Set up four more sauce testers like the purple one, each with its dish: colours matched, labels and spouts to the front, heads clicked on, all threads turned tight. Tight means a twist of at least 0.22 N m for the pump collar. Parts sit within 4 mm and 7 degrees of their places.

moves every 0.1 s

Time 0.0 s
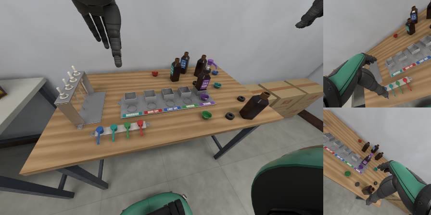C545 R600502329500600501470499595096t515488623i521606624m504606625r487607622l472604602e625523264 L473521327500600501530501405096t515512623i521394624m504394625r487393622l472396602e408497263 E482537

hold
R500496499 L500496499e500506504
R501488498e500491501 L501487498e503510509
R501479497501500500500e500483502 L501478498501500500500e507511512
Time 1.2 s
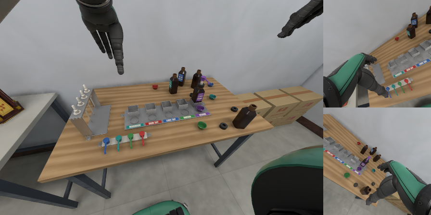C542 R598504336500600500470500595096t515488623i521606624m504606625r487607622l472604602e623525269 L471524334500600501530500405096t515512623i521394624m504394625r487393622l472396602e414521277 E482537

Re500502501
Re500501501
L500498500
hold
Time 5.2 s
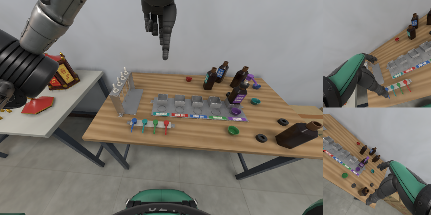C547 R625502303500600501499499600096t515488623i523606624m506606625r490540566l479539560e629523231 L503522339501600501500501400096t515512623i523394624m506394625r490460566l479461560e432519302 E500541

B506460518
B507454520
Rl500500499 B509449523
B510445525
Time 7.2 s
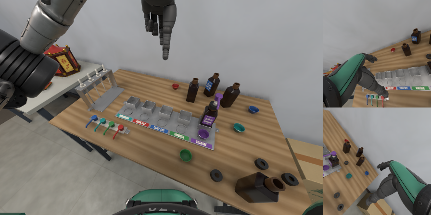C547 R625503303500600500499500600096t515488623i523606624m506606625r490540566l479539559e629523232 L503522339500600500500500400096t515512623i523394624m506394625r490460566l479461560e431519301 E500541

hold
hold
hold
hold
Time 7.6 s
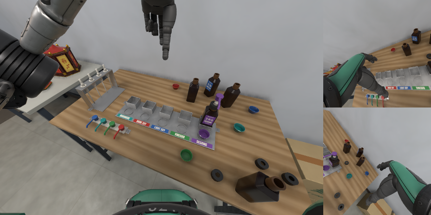C547 R625503303500600500499500600096t515488623i523606624m506606625r490540566l479539559e630523232 L503522339500600501500501400096t515512623i523394624m506394625r490460566l479461560e432519302 E500541

hold
hold
hold
hold
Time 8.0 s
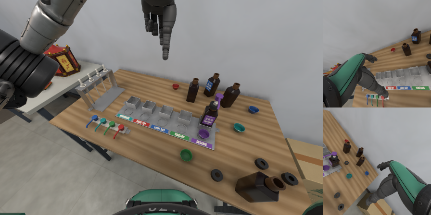C547 R625502303500600500499500600096t515488623i523606624m506606625r490540566l479539559e630523232 L503522339500600501500501400096t515512623i523394624m506394625r490460566l479461560e432519302 E500541

hold
R496505506500499500500 L503507496500504500500t500495501i500509501m500506500e495500499
R490512514500498500500 L505516491500508500500t500489501i500514501m500511500e487499497
R482520525500497500500 L507528485500514500500t500489501i501508500m500512500e479500495
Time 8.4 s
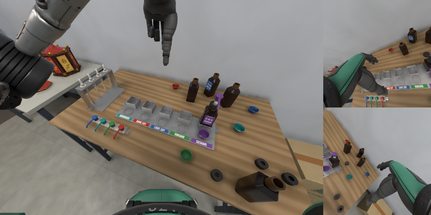C547 R623506307500600500498500600096t515488623i523606624m506606625r490540566l479539559e630523232 L505526337500600501493501400085t515504624i523406625m506402625r490460566l479461560e430520301 E500541

R477526533500496500500 L509536480500518500500t500494500i501504500m500505500e475500493
R474531538500495500500 L512543476500521500500t500495500i500502500m500505500e477510494
R473532539500495500500 L514545475500523499500t500489501i499507501m500505500r500500499l500499499e481519495
R473533540501495500500 L514548474499524499500t500498500i500501500m500502500r500499500l500499500e486528496
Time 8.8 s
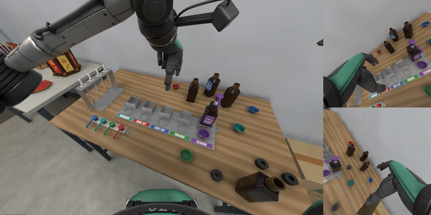C547 R612518322500600500491500600096t515488623i523606624m506606625r490540566l479539559e630523235 L510544327500600501463501407069t515494625i523411626m506409625r490460566l479461559e421523299 E500541

R472533541501495500500 L514547474499523500500r500500501e491535497
R472533541501495500500e497496518 L513547474499523500500m500499500r500500501l500500501
R472532540501495500500e497489518 L514547474500523499500e495519495
R473530539501495500500e495485518 L514546474500523499500e493529493
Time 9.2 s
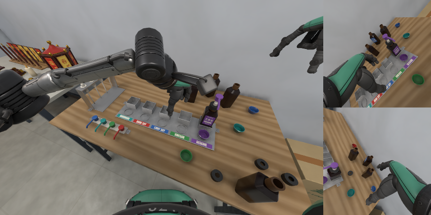C547 R601531338500600500484500599096t515488623i523606624m506606625r490540566l479539559e629522242 L516564317500600501435501424074t515498624i524409625m506409625r490460566l478461560e417535297 E500541

R474530538501495500500 L513547474500523499500e496534493
R479525531501496500500 L513546474500524499500
R486517521e496493511 L513546475500523500500
R493508510501499500500e497492506 L514546474500523500500
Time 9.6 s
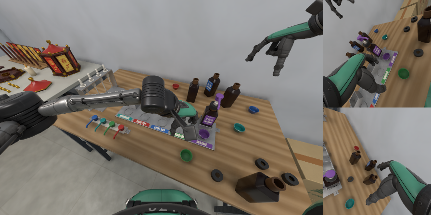C547 R593540350500600500479500598096t515488623i523606624m506606625r490540566l479539559e627517249 L521583306500600501414500449074t515498624i524409625m506409625r490460566l478461560e416547294 E500541

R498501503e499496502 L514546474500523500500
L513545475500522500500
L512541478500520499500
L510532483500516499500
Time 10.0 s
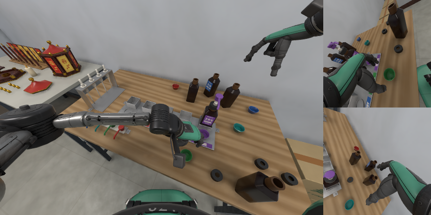C547 R593541350500600501479499598096t515488623i523606624m506606625r490540566l479539559e626516250 L527601297500600501403500477074t515498624i524409625m506409625r490460566l478461560e418555292 E500541

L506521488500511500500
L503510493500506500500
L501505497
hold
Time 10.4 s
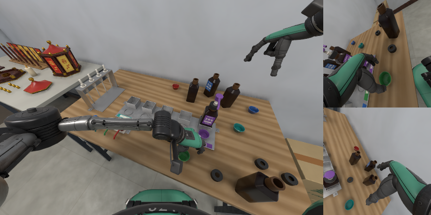C547 R593541350500600501479499598096t515488623i523606624m506606625r490540566l479539559e626516250 L528605295500600501401500485074t515498624i524409625m506409625r490460566l478461560e419557292 E500541

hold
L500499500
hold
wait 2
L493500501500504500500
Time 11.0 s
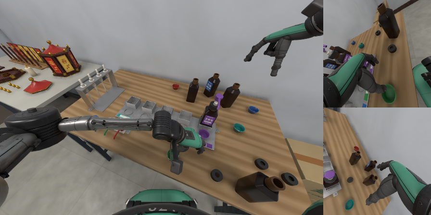C547 R593541350500600501479499598096t515488623i523606624m506606625r490540566l479539559e626516250 L528605295500600501401500484074t515498624i524409625m506409625r490460566l478461560e419557292 E500541

R500500500 L485500501500508500500
L475500502500513500500
L469500502500515500500
L472500503500514500500
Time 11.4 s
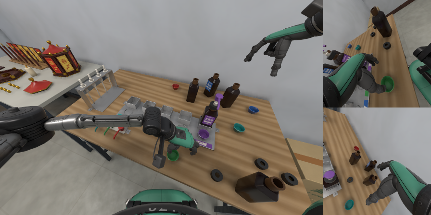C547 R593541350500600501479499598096t515488623i523606624m506606625r490540566l479539559e626516250 L519605296500600501400500500074t515498624i524409625m506409625r490460566l478461560e411554289 E500541

L480500502500510500500
L490500501500506500500
L496500500
hold
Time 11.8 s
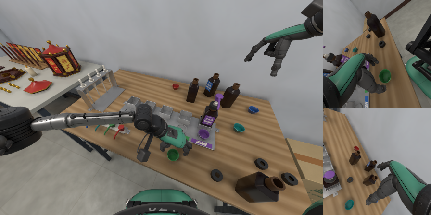C547 R593541350500600501479499598096t515488623i523606624m506606625r490540566l479539559e626516250 L514605296501600501401501510074t515498624i524409625m506409625r490460566l478461560e407552287 E500541

hold
hold
L500506500499500501500
L499514500499501501500
L499522500
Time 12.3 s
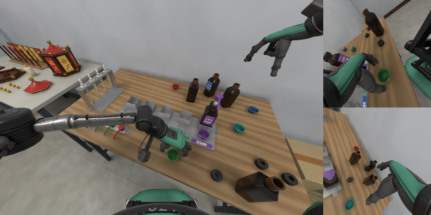C547 R593541350500600501479499598096t515488623i523606624m506606625r490540566l479539559e626516250 L513609296500600500401500511074t515498624i524409625m506409625r490460566l478461560e407554287 E500541

L499525500e502508498
L500523499e502507499
L500517500
L500509500
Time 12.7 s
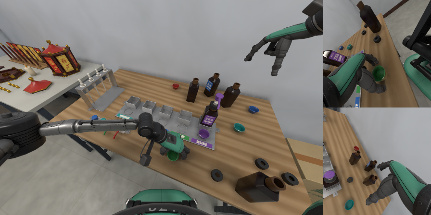C547 R593540350500600501479499598096t515488623i523606624m506606625r490540566l479539559e626516250 L513617296500600500401500511074t515498624i524409625m506409625r490460566l478461560e408556286 E500541

L500503500
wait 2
L500500500
hold
Lt500497500i500503500m500503500
Lt500491500i500508500m500508500
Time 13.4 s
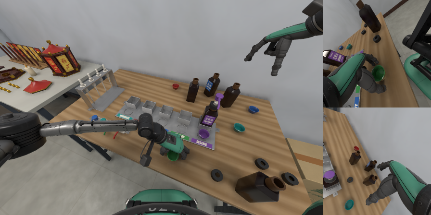C547 R593540350500600501479499598096t515488623i523606624m506606625r490540566l479539559e626516250 L513618296500600500401500511073t515497624i524409625m506409625r490460566l478461560e408557286 E500541

Lt500488500i500512500m500512500
Lt500488500i500512500m500512500
Lt500489500i500512500m500512500
Lt500501500i500501500m500501500
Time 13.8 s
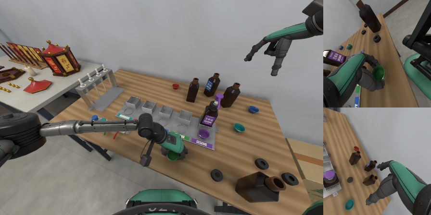C547 R593540350500600501479499598096t515488623i523606624m506606625r490540566l479539559e626516250 L513618296500600500401500511047t515485625i524423626m506423626r490460566l478461560e408557286 E500541

Lt500496499i499500499m500500499r500500498l500500499
Lt501491499i499502500m500502499r500500497l501500497
Lt501489499i500504500m500504499r500500497
Lt500489499i500507500m500507499r500500497l501500497
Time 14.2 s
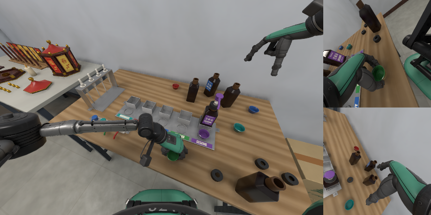C547 R593540350500600501479499598096t515488623i523606624m506606625r490540566l479539559e626516250 L513618296500600500401500511046t516483624i524422626m506422625r490460564l479461558e408557286 E500541

L500498500i500508499r500500497
L500491500i499508499m500507499r500500497l500500498
L501482502500501500500t501489499i499507499r500500497l500500498
L504473512500505500500t501488498l500499498
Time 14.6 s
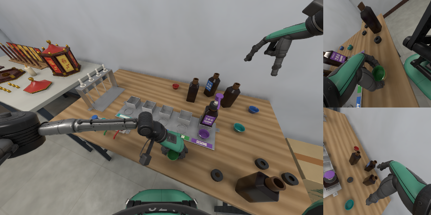C547 R593540350500600501479499598096t515488623i523606624m506606625r490540566l479539559e626516250 L513614296500600500401500512045t515484624i524424626m506424625r490460560l479460555e408555287 E500541

L509469524500510500500r500499497l500499498
L515471537500515500500
L520477546500519500500l500499498
L522483552500522500500r499499499
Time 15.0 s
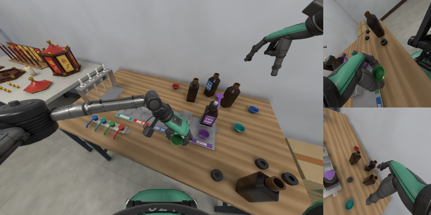C547 R593540350500600501479499598096t515488623i523606624m506606625r490540566l479539559e626516250 L519603310500600500405499530045t515484624i524424626m506424625r490459558l478459552e418551294 E500541

L522489552500522500500
L520503547500520500500
L517516539501517500500r500499499
L509523524501510500500
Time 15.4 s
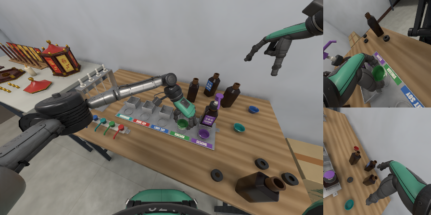C547 R593540350500600501479499598096t515488623i523606624m506606625r490540566l479539559e626516250 L527603329500600500417500556045t515484624i524424626m506424625r490458557l478459552e440551300 E500541

L503522510501504500500e516504499
L499516502
L499507500
hold
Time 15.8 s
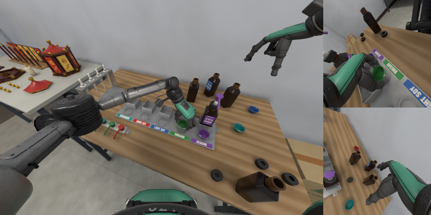C547 R593540350500600501479499598096t515488623i523606624m506606625r490540566l479539559e626516250 L528610331500600500420500559045t515484624i524424626m506424625r490458556l478459551e445552299 E500541

hold
hold
L499506500
L498512500
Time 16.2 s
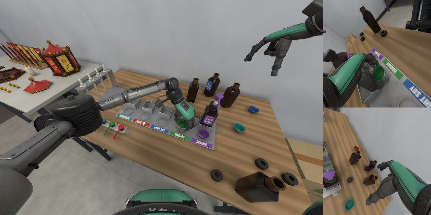C547 R593540350500600501479499598096t515488623i523606624m506606625r490540566l479539559e626516250 L528611331500600500419499559045t515484624i524424626m506424625r490458556l478459551e445553299 E500541

L498515500
L499513500
L500509499
hold
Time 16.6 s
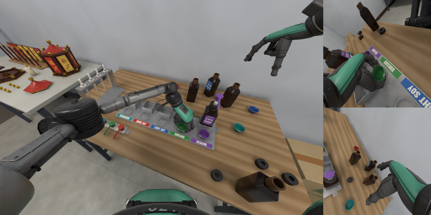C547 R593540350500600501479499598096t515488623i523606624m506606625r490540566l479539559e626516250 L527616332500600501419499559045t515484624i524424626m506424625r490458556l478459551e446555298 E500541

L500501500
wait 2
Lt500494500i500503500m500503500
Lt499500500i500500501m500501500
Lt500501500i500499500m500499500
Lt500501500i500498500m500498500
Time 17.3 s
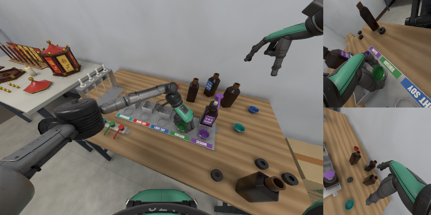C547 R593541350500600501479499598096t515488623i523606624m506606625r490540566l479539559e626516250 L527616332500600501419499559047t515485624i524423626m506423626r490458556l478459551e446555298 E500541

Lt500502500m500497500
Lt500503500i500497500m500497500
Lt500508500i500491500m500492500r500500503l500501502
Lm500492500r500501504l501503503
Lr500503504l501502505
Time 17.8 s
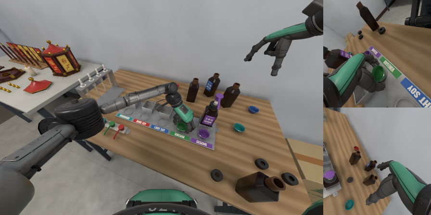C547 R593540350500600501479499598096t515488623i523606624m506606625r490540566l479539559e626516250 L527616332500600501419499559062t515492624i524414626m506415626r490458559l478460553e446555298 E500541

Lr500501505
L500495500r500500504l500500503
L500486500r500499503
L496474501500498500500r500500502l500500502
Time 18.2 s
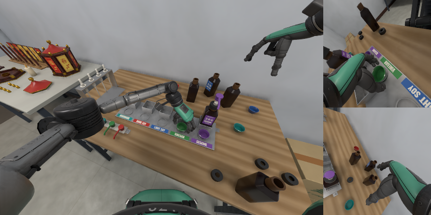C547 R593540350500600501479499598096t515488623i523606624m506606625r490540566l479539559e626516250 L528614331500600501419499559066t515494624i524413626m506413626r490459564l479461558e445555299 E500541

L490463503500495500500r500500502e481483505
L480458506500490500500e469480504
L469458509500485500500
L461462511500481500500
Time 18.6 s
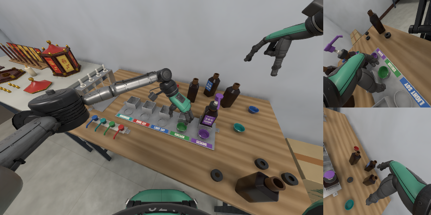C547 R593541350500600501479499598096t515488623i523606624m506606625r490540566l479539559e626516250 L520598334500600501412499548066t515494624i524413626m506413626r490459566l478461559e433548300 E500541

L457465513500479500500
L455468514499477500500
L454470514499476500500l500500501e455484484
L453472514500476500500e458483482
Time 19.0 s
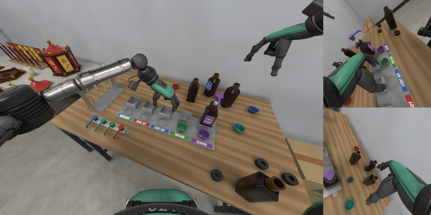C547 R593541350500600501479499598096t515488623i523606624m506606625r490540566l479539559e626516250 L502584339500600501402500518066t515494624i524413626m506413626r490459566l478461559e414542295 E500541

L453473514500477500500e461485480
L452474514499476500500e465487479
L452475515499476500500e468486478
L451475515500475500500
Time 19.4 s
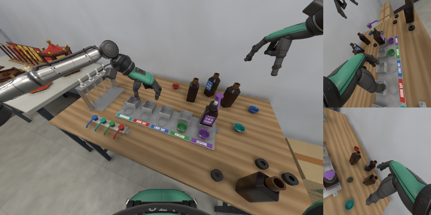C547 R593540350500600501479499598096t515488623i523606624m506606625r490540566l479539559e626516250 L482573345501600500401501484066t515494624i524413626m506413626r490459566l478461560e399536286 E500541

L451476515500475501500
L451476514500475501500
L451476515500476500500
L451476515500475500500
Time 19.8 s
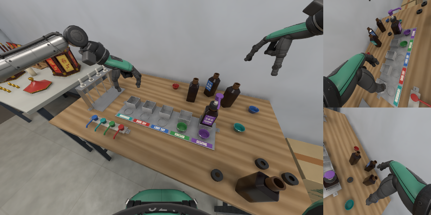C547 R593540350500600501479499598096t515488623i523606624m506606625r490540566l479539559e626516250 L462563351501600501413501451066t515494624i524413626m506413626r490459566l478461560e389531276 E500541

L451476515500475501500
L451476514500475501500e488487483
L451476514500475500500
L451476515500475500500
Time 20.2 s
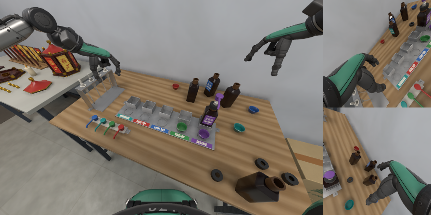C547 R593540350500600501479499598096t515488623i523606624m506606625r490540566l479539559e626516250 L442554357501600501436501423066t515494624i524413626m506413626r490459566l478461560e384527269 E500541

L451477515500476501500
L452477515500476501500
L454478514500476501500
L461480512500480500500
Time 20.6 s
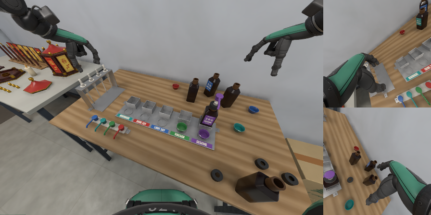C547 R593541350500600501479499598096t515488623i523606624m506606625r490540566l479539559e626516250 L422544362501600501466501406066t515494624i524413626m506413626r490459566l478461560e382524267 E500541

L471485509500485500500
L483491505500491501500
L493497502
hold
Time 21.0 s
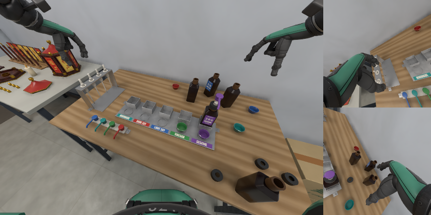C547 R593540350500600501479499598096t515488623i523606624m506606625r490540566l479539559e626516250 L414540365500600500480500402066t515494624i524413626m506413626r490459566l478461560e383523267 E500541

L500500500
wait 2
R501499499
R504499499500501500500
R507499499500502500500
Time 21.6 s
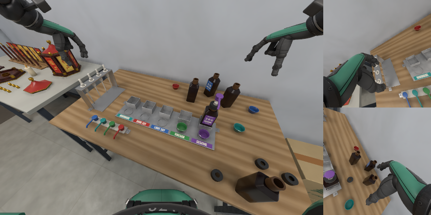C547 R594540350500600501479499598096t515488623i523606624m506606625r490540566l479539559e626516250 L413540365500600500480500402066t515494624i524413626m506413626r490459566l478461560e383523267 E500541

R509499500500503500500
R511499499500503500500e501498494
R514499499500504500500e501496493
R516498498501505500500e501497493
